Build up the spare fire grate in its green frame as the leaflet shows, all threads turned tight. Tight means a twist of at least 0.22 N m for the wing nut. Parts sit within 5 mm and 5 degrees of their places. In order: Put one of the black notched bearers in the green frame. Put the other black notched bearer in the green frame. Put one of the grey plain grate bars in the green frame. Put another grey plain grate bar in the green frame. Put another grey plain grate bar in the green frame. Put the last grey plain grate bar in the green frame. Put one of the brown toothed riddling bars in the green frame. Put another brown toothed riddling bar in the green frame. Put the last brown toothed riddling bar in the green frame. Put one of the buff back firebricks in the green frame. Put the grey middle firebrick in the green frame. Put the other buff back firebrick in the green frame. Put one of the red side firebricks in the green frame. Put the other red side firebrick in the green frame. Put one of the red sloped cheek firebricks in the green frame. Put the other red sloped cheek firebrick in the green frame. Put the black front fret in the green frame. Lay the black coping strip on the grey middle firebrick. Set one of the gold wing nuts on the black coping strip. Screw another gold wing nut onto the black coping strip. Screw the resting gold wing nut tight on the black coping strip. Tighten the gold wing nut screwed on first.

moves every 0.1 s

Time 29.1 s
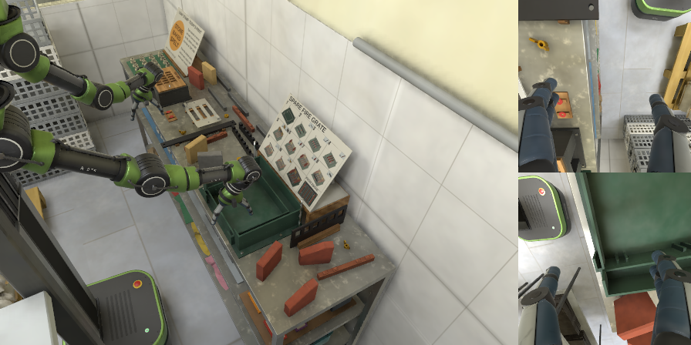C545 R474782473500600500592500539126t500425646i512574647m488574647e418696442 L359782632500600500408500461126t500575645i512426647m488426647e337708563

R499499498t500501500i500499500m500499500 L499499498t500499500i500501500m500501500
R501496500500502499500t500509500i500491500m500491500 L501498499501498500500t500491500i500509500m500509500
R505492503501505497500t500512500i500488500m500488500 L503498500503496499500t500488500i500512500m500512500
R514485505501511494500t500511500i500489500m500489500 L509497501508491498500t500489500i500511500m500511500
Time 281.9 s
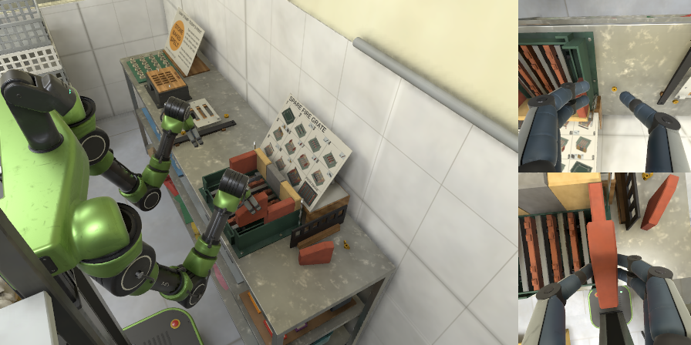C545 R494758467538592514546494411024t500479645i512521646m488521647e444761388 L434751550527596511461500592043t500530645i512471646m488471646e391762482

R499521498
R499520498
R499520498
R499520498
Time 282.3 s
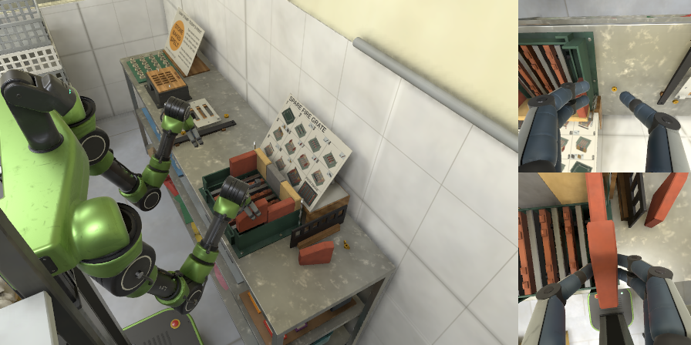C545 R494766467538592513546494411024t500479645i512521646m488521647e441763384 L434751550527596511461500592043t500530645i512471646m488471646e391762482

R499520499
R498520499
R498521498
R499519498
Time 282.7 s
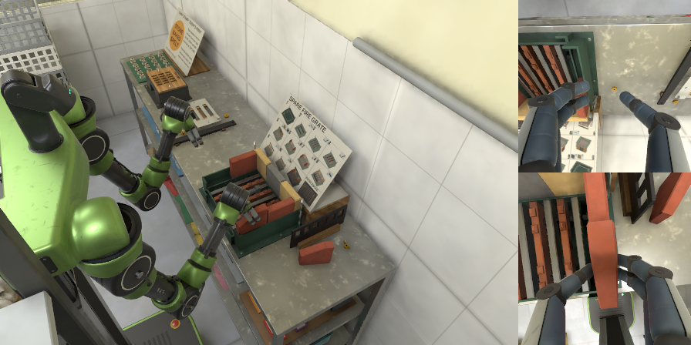C545 R494774467538592514546494411024t500479645i512521646m488521647e439764381 L434751550527596511461500592043t500530645i512471646m488471646e391762482

R499517498
R499513499t500520492m500482493
R499508499
hold
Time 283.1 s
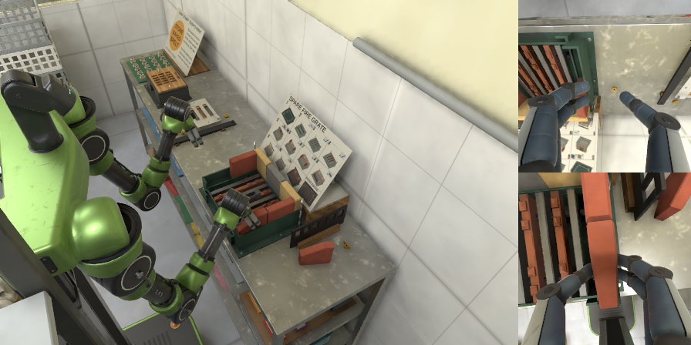C545 R494780467538592514546494411024t500479645i512521646m488521647e438765379 L434751550527596511461500592043t500530645i512471646m488471646e391762482

hold
hold
R499501498t500510497i500491498m500491497
Rt500499500i500499500m500499500
Rt500498500i500501500m500501500
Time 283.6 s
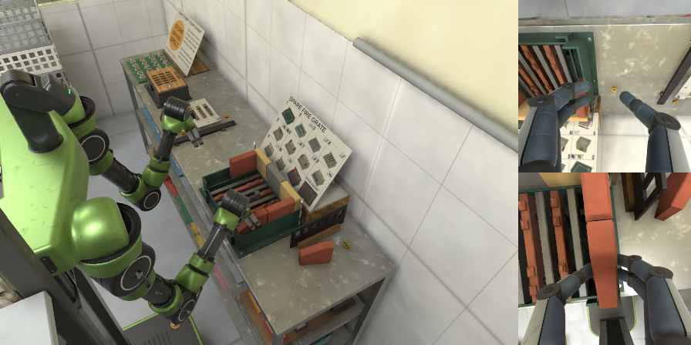C545 R494780467538591514546494411027t500478645i512521647m488521647e438765379 L434751550527596511461500592043t500530645i512471646m488471646e391762482

Rt500497500i500503500m500503500
Rt500497500i500504500m500504500
hold
R500499499m500503500
Rt500498500
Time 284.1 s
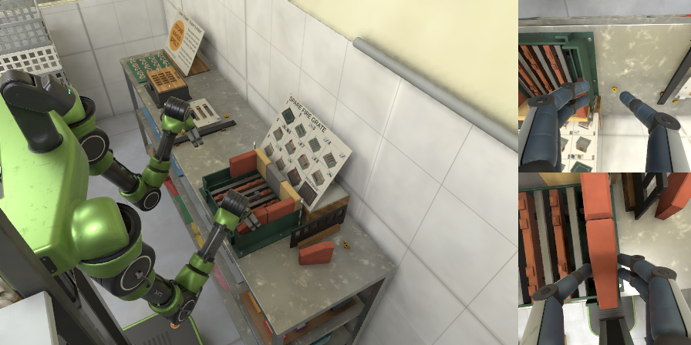C545 R494781467538592514546494411033t500475645i512525647m488525647e438765378 L434751550527596511461500592043t500530645i512471646m488471646e391762482

Ri500501500
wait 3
R499495499
R499487499
R502473498500501500500t500496501i500504500m500504500
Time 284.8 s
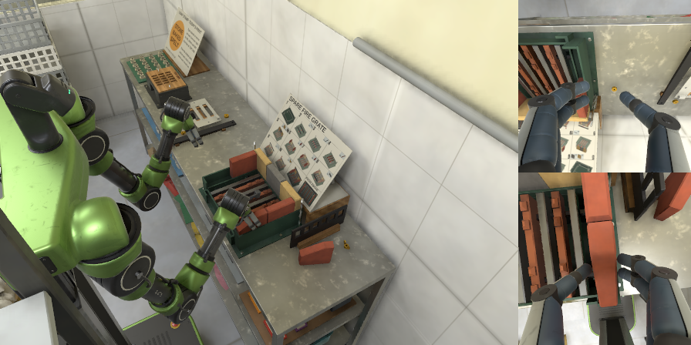C545 R494778467538592514546494411036t500473645i512526647m488526647e438765379 L434751550527596511461500592043t500530645i512471646m488471646e391762482

R506459496499502501500
R520456492498505503500
R539466485496508507500t500498500
R556480478495512510500
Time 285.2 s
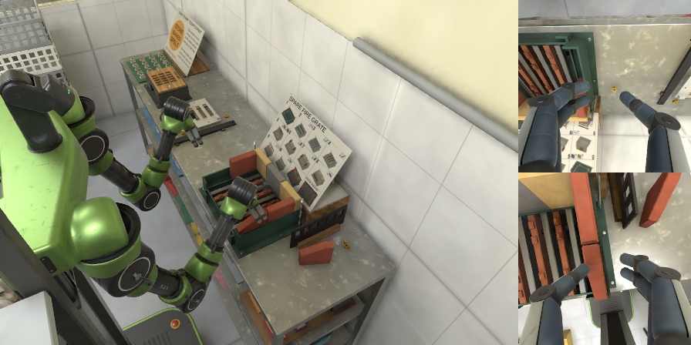C545 R502765464534594509541494409044t500469646i512530647m488530647e445761386 L434751550527596511461500592043t500530645i512471646m488471646e391762482

R565489474495513512500
R568494473496514512500
R568497473496513512500
R567500473496513512500
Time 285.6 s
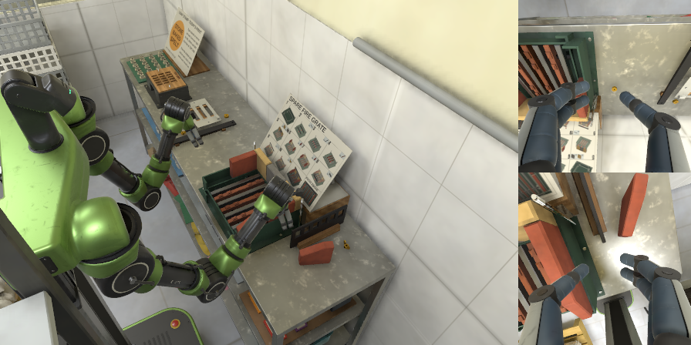C545 R525764456521598499526494404044t500469646i512530647m488530647e460754391 L434751550527596511461500592043t500530645i512471646m488471646e391762482

R567502473497512512500
R566505474498512512500
R566509474498511512500
R554518478498509510500
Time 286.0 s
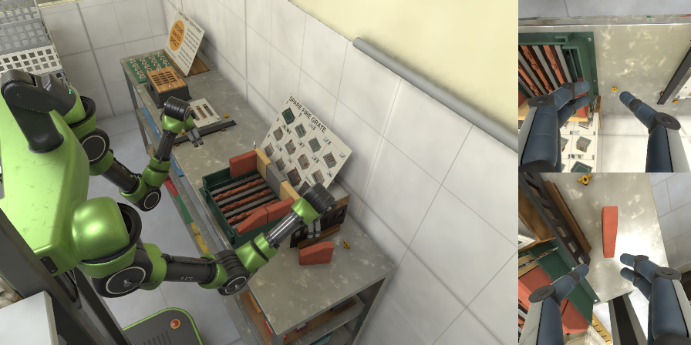C545 R548766447505600494514493401044t500469646i512530647m488530647e477744392 L434751550527596511461500592043t500530645i512471646m488471646e391762482

R535528484499506506500
R516533492
R504528497500501500500
R500518499
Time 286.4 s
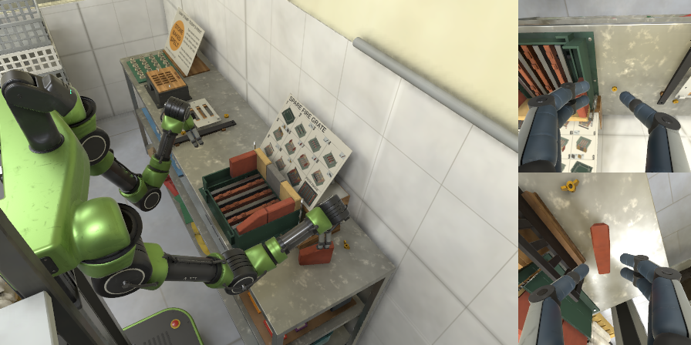C545 R555777444500600493510493401044t500469646i512530647m488530647e483740390 L434751550527596511461500592043t500530645i512471646m488471646e391762481

hold
hold
hold
R499500499
hold
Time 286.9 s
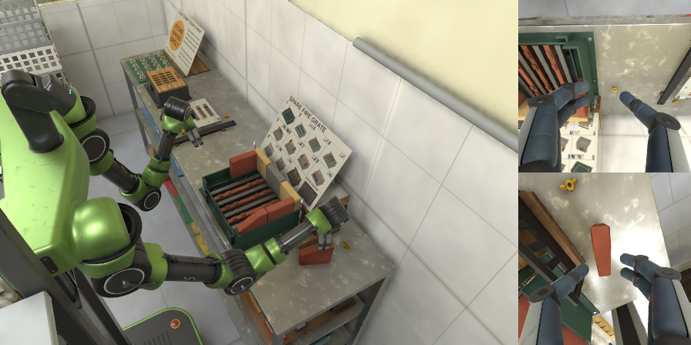C545 R555778444500600493510493401044t500469646i512530647m488530647e482741390 L434751550527596511461500592043t500530645i512471646m488471646e391762481

hold
R499504500501500500500
R499510500
R499520499
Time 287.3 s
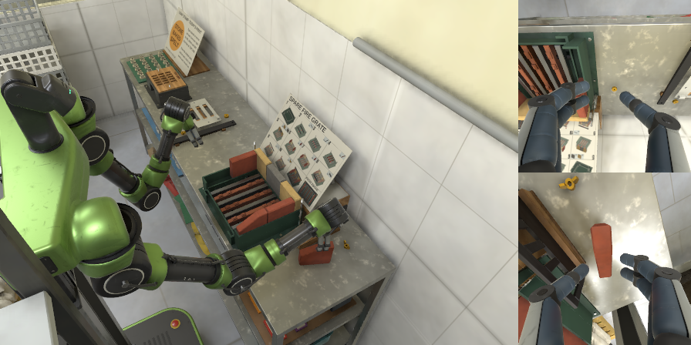C545 R555779445500600494510494401044t500469646i512530647m488530647e482741390 L434751550527596511461500592043t500530645i512471646m488471646e391762481

R499526499
R499528499
R499527499t500504500i500496500m500496500
R499521499t500505499i500496499m500496499
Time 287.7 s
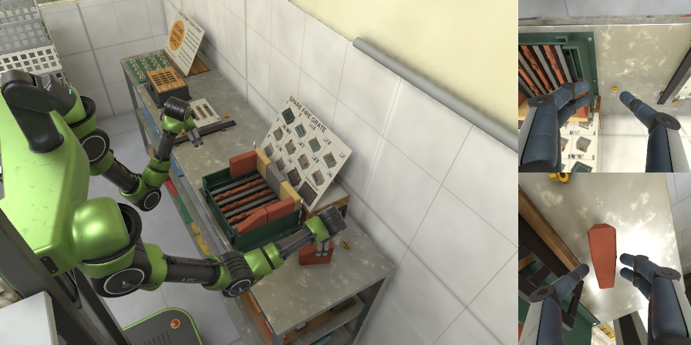C545 R555790445500600494510494401042t500470646i512529647m488529647e481743389 L434751550527596511461500592043t500530645i512471646m488471646e391762481

R499514499t500503500i500497500m500497500
Rt500505499i500496499m500496499
R499502499t500500501i500499500m500499500
Rt500499500
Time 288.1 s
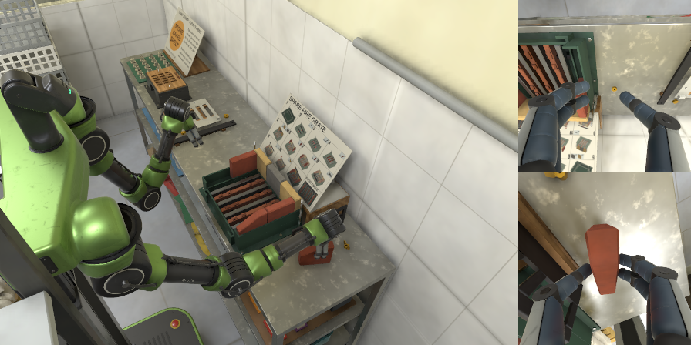C545 R554793444500600494510494401035t500474646i512525646m488526646e480743389 L434751550527596511461500592043t500530645i512471646m488471646e391762481

Rt500503500i500497500m500496500
Rt500506500i500496500
Rt500505500i500496500m500495500
Rt500505500i500496500m500495500
Rt500501500i500500501m500499500
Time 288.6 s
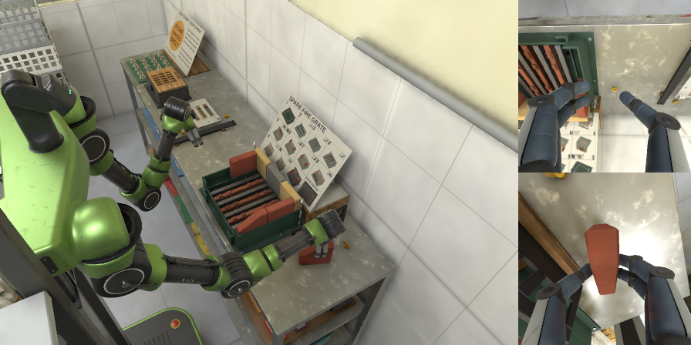C545 R554793444500600494510494401028t500477646i512522647m488522647e480743389 L434751550527596511461500592043t500530645i512471646m488471646e391762481

Rt500509497i500494498m500494498
Rt500517493i500488496m500488496
Rt500523490i500483494m500483494
hold
Ri500483494m500483494
hold
Rm500482494
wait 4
R499498499
hold
hold
R499493499
R499488499
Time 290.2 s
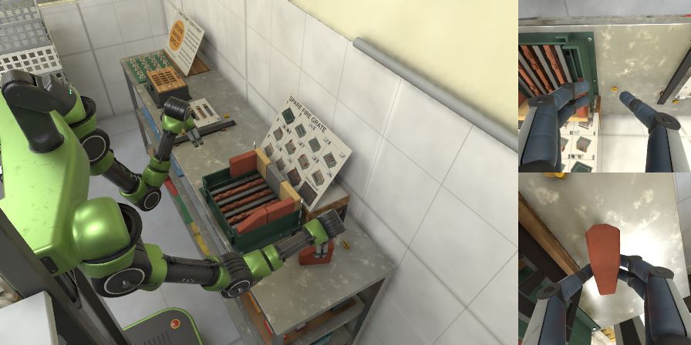C545 R554793444500600493510493401024t500480645i512521646m488521646e480743389 L434751550527596511461500592043t500530645i512471646m488471646e391762481

R499477499
R498468500
R496462500
R494457502501500499500
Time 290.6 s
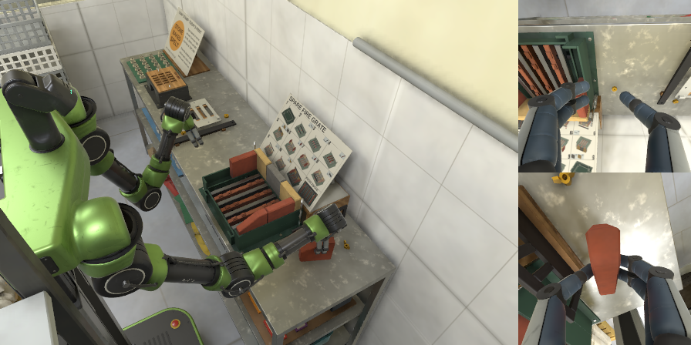C545 R554784444501600494510494401024t500480645i512521646m488521646e480743389 L434751550527596511461500592043t500530645i512471646m488471646e391762481

R491456503
R488457504
R483459505501499500500
R480459506
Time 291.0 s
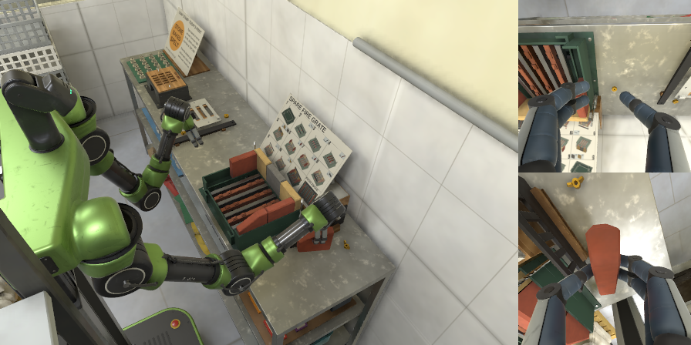C545 R551772446501600495510495401024t500480645i512521646m488521646e480742391 L434751550527596511461500592043t500530645i512471646m488471646e391762481

R475459507501499500500
R471459509501499500500
R465459511502498499500
R460459514502498499500
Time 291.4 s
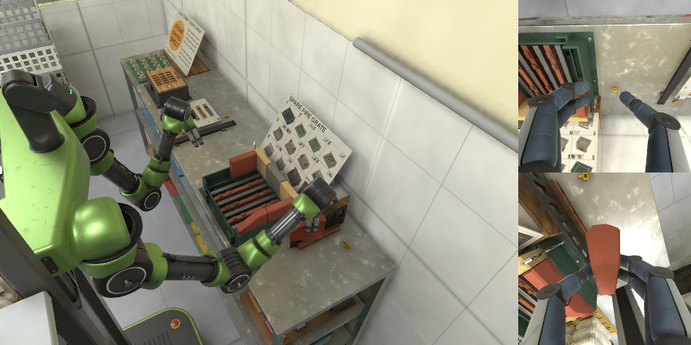C545 R543759449502600496512496401024t500480645i512521646m488521646e478743393 L434751550527596511461500592043t500530645i512471646m488471646e391762481

R453459517503497499500
R447460519503497499500
R441464520504496499500
R438469521503495500500
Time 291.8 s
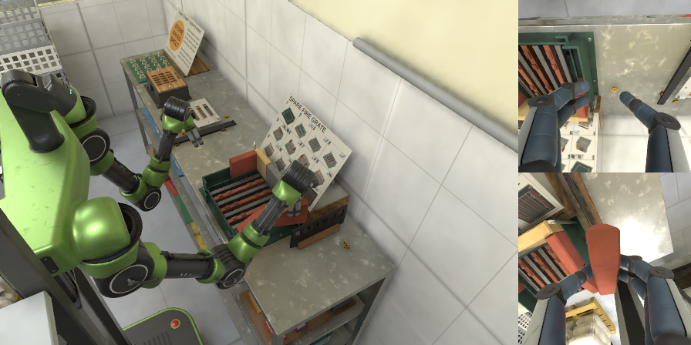C545 R525744456504600500515500401024t500480645i512521646m488521646e473744397 L434751550527596511461500592043t500530645i512471646m488471646e391762481

R441477520503495500500
R448485518503495500500
R462494512t500520492i500482493m500482493
R476500507502498500500
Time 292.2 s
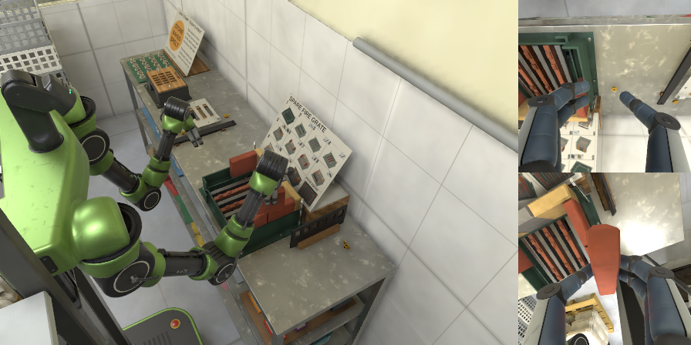C545 R506739462505600504521503402024t500480645i512521646m488521646e466747401 L434751550527596511461500592043t500530645i512471646m488471646e391762481

R489501503
hold
R498499499
hold
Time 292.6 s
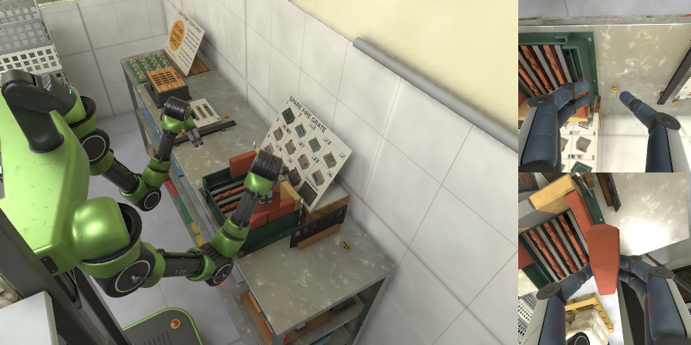C545 R504740463504600505521504402024t500480645i512521646m488521646e464748400 L434751550527596511461500592043t500530645i512471646m488471646e391762482

hold
hold
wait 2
R499498498
hold
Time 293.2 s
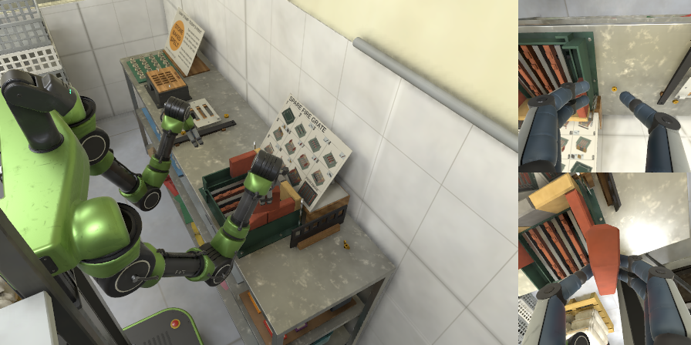C545 R504740463504600505522504402024t500480645i512521646m488521646e464748400 L434751550527596511461500592043t500530645i512471646m488471646e391762481

hold
R499497498
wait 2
B502503500
B507511500
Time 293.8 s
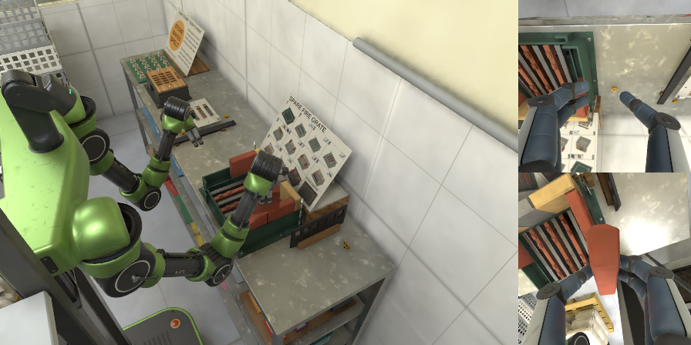C545 R504740464504600505522504402024t500480645i512521646m488521646e464748401 L434750550527596511461500592043t500530645i512471646m488471646e391762482

B515523500
B523534500
B529544501
B533550501
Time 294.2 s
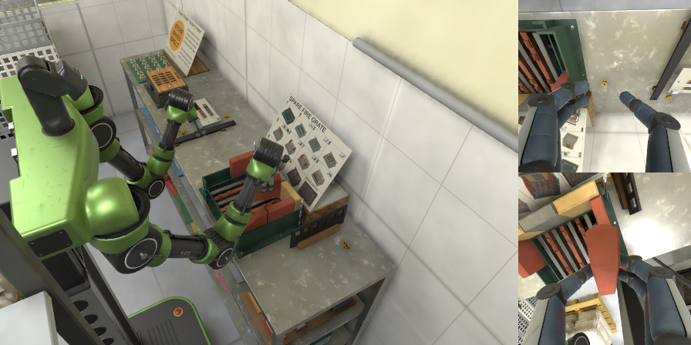C545 R505740478504600505522504402024t500480645i512521646m488521646e465748416 L435750564527596512461500592043t500530645i512471646m488471646e392762497

B535553500
B535552500
B532549500
B528542501
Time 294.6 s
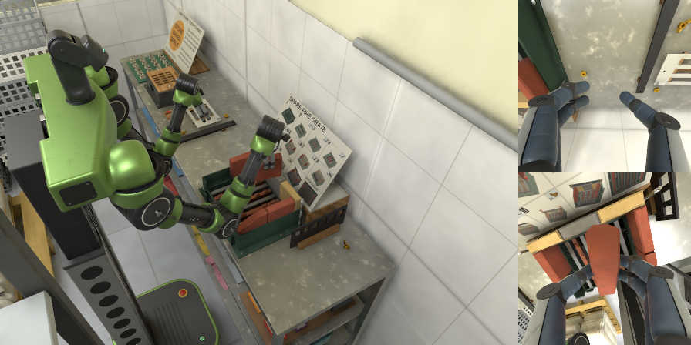C545 R507741508504600505522503402024t500480645i512521646m488521646e467748441 L437751594527596511461501592043t500530645i512471646m488471646e394762523

B522532500
B514521500
hold
hold
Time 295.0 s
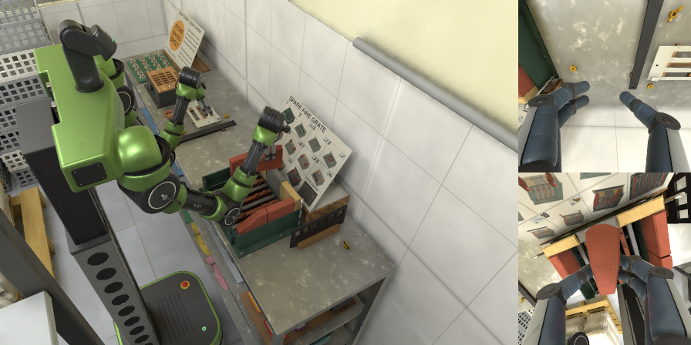C545 R508741517504600504522503402024t500480645i512521646m488521646e468748453 L438751603527596511461501592043t500530645i512471646m488471646e395762534

hold
R492496500500499500500 B500501500
R484497508500498500500
R467497516500496500500
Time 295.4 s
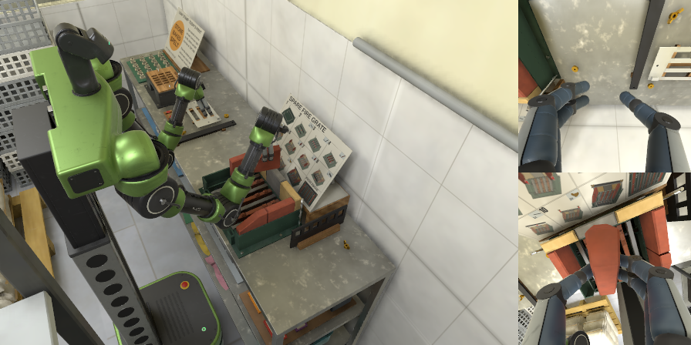C545 R505740517504600505523504403024t500480645i512521646m488521646e467748453 L438751602527596511461500592043t500530645i512471646m488471646e395762534

R453497519501494500500
R442496519501492500500
R438496518501492500500
R437497518500491500500
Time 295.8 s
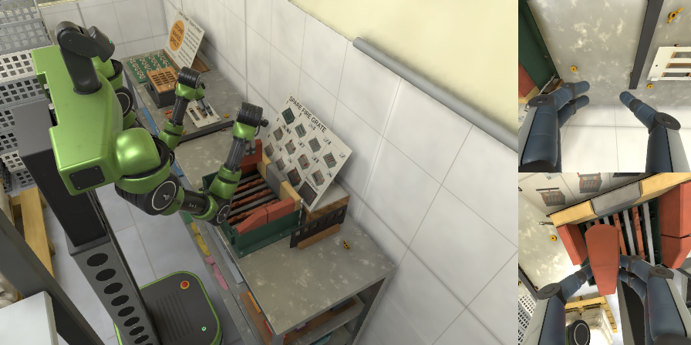C545 R486740524504600506531504405024t500480645i512521646m488521646e459750457 L438751603527596511461500592043t500530645i512471646m488471646e395762534

R437500520499491501500
R437503522498490501500
R439507522496489501500
R447512518494490500500
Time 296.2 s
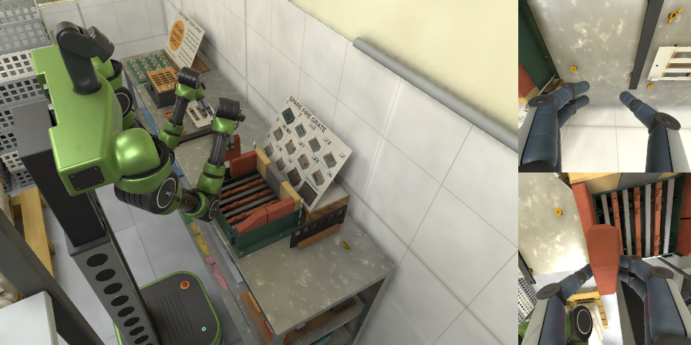C545 R464742532503600503543501410024t500480645i512521646m488521646e450751460 L438751603527596511461500592043t500530645i512471646m488471646e395762534

R458516513493491500500
R475517507494494500500
R488514502495497500500
R497508499t500519493
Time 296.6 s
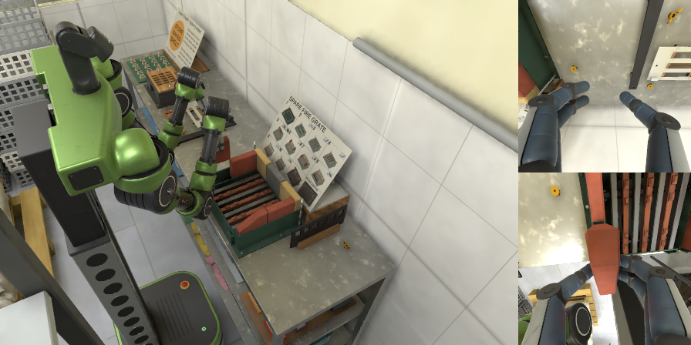C545 R456748535503600495548494413024t500480645i512521646m488521646e444751462 L438751603527596511461500592043t500530645i512471646m488471646e395762534

hold
hold
hold
R499498501501499500500
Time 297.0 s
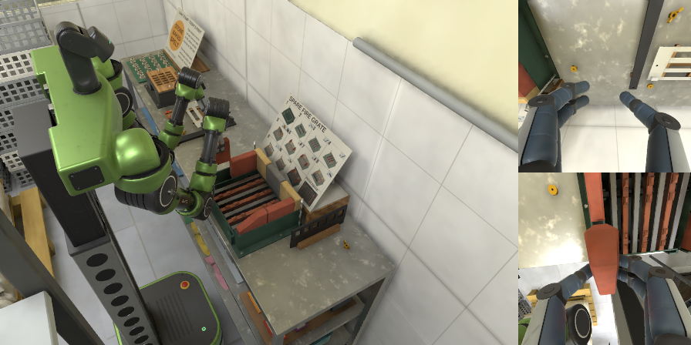C545 R456749534503600495548494413024t500479645i512521646m488521646e444752462 L438751603527596511461500592043t500530645i512471646m488471646e395762534

R500500503
R501502503
R501502501
R500501499
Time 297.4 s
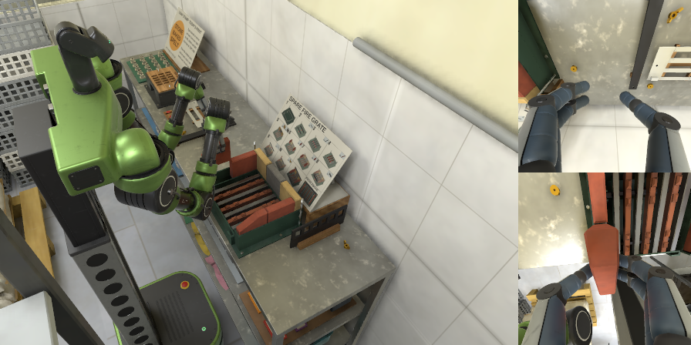C545 R456751536503600495549494413024t500479645i512521646m488521646e444752462 L438751603527596511461500592043t500530645i512471646m488471646e395762534

hold
hold
hold
R499498498
R500499497500500501500
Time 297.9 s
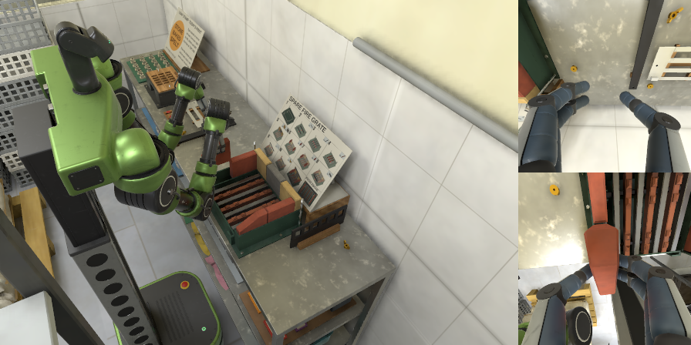C545 R456751536503600495549494413024t500479645i512521646m488521646e444752461 L438751603527596511461500592043t500530645i512471646m488471646e395762534

R500503497
R500507498
R499514498
R499518498
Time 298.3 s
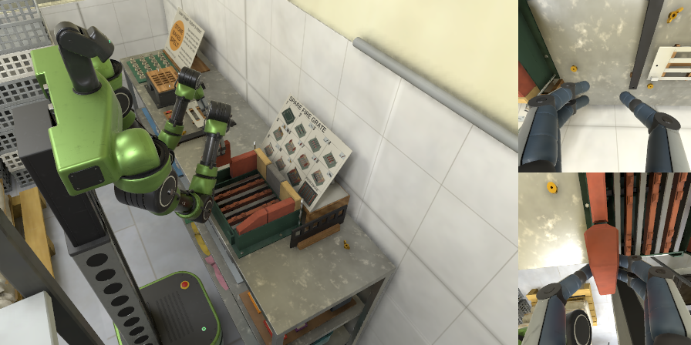C545 R456755536502600495549495413024t500479645i512521646m488521646e444753460 L438751603527596511461500592043t500530645i512471646m488471646e395762534

R499522498
R500522498
R500523499
R499523498
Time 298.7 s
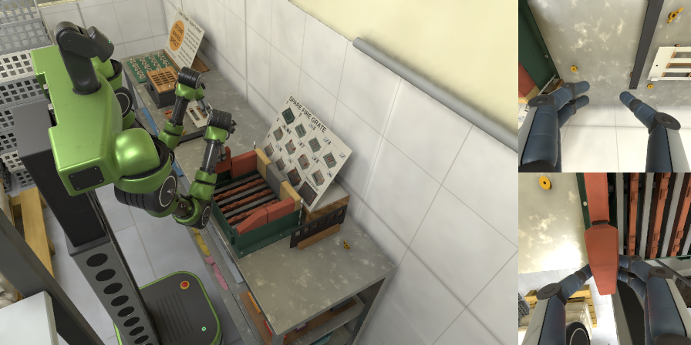C545 R456763535502600495549495413024t500479645i512521646m488521646e442756455 L438751603527596511461500592043t500530645i512471646m488471646e395762534

R499523499
R499523498
R499522499
R500522498
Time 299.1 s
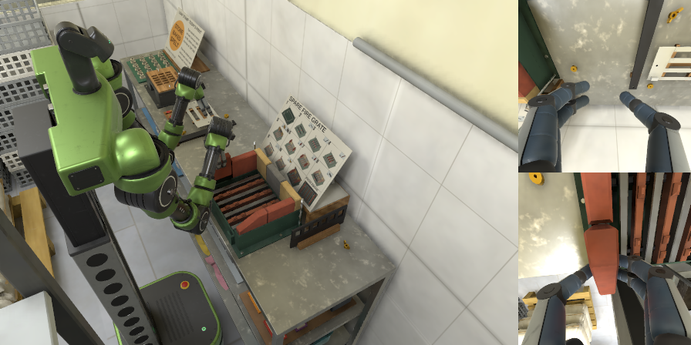C545 R456772535502600495549495413024t500479645i512521646m488521646e441758451 L438751603527596511461500592043t500530645i512471646m488471646e395762534

R500521498
R500519498
R499514498
R499509499
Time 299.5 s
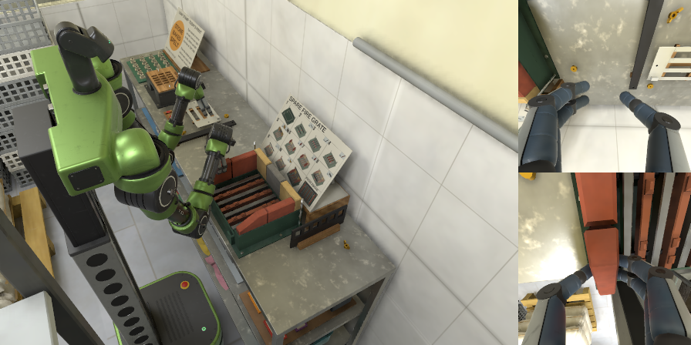C545 R456779535502600495549495413024t500479645i512521646m488520646e440759448 L438751603527596511461500592043t500530645i512471646m488471646e395762534

hold
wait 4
R500500498t500510497i500491497m500491497
Rt500499500i500499500m500499500
Rt500498500i500501500m500501500
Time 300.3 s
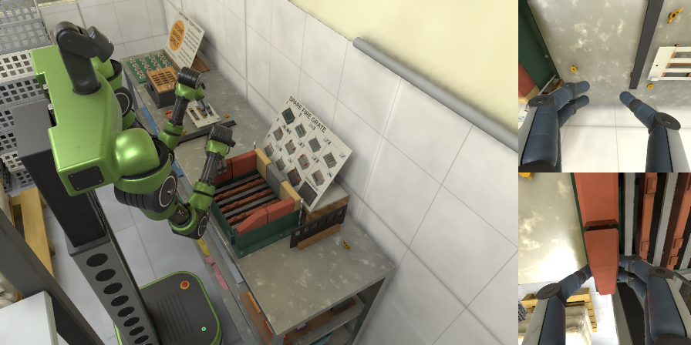C545 R456780535502600495549495413026t500478645i512521646m488521646e440760448 L438751603527596511461500592043t500530645i512471646m488471646e395762534

Rt500497500i500503500m500503500
Rt500497500i500504500m500504500
R499500499
Rt500497500i500502500m500502500
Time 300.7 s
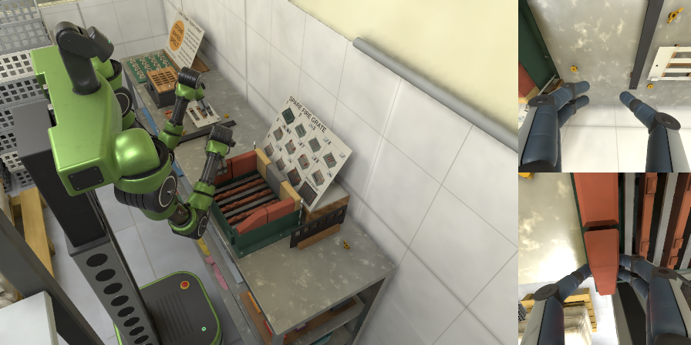C545 R456780535502600495549495413033t500475645i512525646m488525646e440760448 L438751603527596511461500592043t500530645i512471646m488471646e395762534

Ri500501500m500501500
Ri500501500m500501500
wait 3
R500495499
R500486499
